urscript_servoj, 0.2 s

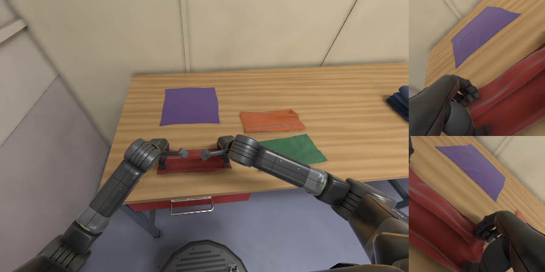R joints 37 35 -58 116 17 -82 59, 441 -118 816, 1 0 -100, 100 6 1, 52, tips 15 14 124, 21 79 125, 4 82 125, -13 79 122, -27 81 109. L joints 22 19 -37 113 5 -86 38, 454 105 815, 2 1 -100, -100 5 -2, 50, tips 15 -14 124, 21 -78 125, 4 -80 125, -13 -77 122, -27 -79 110. Torso joints 303. Base. Head -6 49. Camera 84 -8 1389, 63 -7 -77, -10 -99 0
servoj([0.6442, 0.6184, -1.0135, 2.0203, 0.2885, -1.4267, 1.0294]) # right
rq_move(117) # right
set_thumb([0.015, 0.014, 0.124]) # right
set_index([0.021, 0.079, 0.125]) # right
set_middle([0.004, 0.082, 0.125]) # right
set_ring([-0.013, 0.079, 0.122]) # right
set_little([-0.027, 0.081, 0.109]) # right
servoj([0.3885, 0.3310, -0.6405, 1.9663, 0.0846, -1.5054, 0.6624]) # left
rq_move(123) # left
set_thumb([0.015, -0.014, 0.124]) # left
set_index([0.021, -0.078, 0.125]) # left
set_middle([0.004, -0.080, 0.125]) # left
set_ring([-0.013, -0.077, 0.122]) # left
set_little([-0.027, -0.079, 0.110]) # left
set_torso([0.303])
set_base([0.000, 0.000, 0.0000])
set_head([-0.1004, 0.8486])

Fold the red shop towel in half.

servoj([0.6456, 0.6138, -1.0140, 2.0057, 0.2885, -1.4187, 1.0259]) # right
rq_move(89) # right
set_thumb([0.015, 0.006, 0.124]) # right
set_index([0.021, 0.082, 0.125]) # right
set_middle([0.004, 0.086, 0.125]) # right
set_ring([-0.013, 0.082, 0.122]) # right
set_little([-0.027, 0.084, 0.109]) # right
servoj([0.3915, 0.3288, -0.6399, 1.9534, 0.0874, -1.4993, 0.6598]) # left
rq_move(98) # left
set_thumb([0.015, -0.010, 0.125]) # left
set_index([0.021, -0.083, 0.125]) # left
set_middle([0.004, -0.086, 0.125]) # left
set_ring([-0.013, -0.079, 0.122]) # left
set_little([-0.027, -0.082, 0.110]) # left
set_base([0.000, 0.000, -0.0002])
